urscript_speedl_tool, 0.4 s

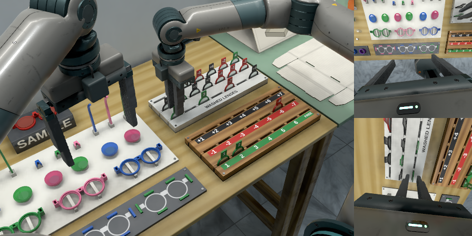R -39 733 789, 0 100 0, 57 0 -82, 26. L -164 508 472, 0 100 0, 75 0 66, 128. Base. Camera 771, -3 70 71, 100 5 0

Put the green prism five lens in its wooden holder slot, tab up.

speedl(in_tool([0.000, 0.000, 0.000, 0.00, 0.00, 0.00]), a=5) # right
rq_move(244) # right
speedl(in_tool([0.000, 0.000, 0.000, 0.00, 0.00, 0.00]), a=5) # left
rq_move(0) # left
set_base([0.000, 0.000, 0.000])
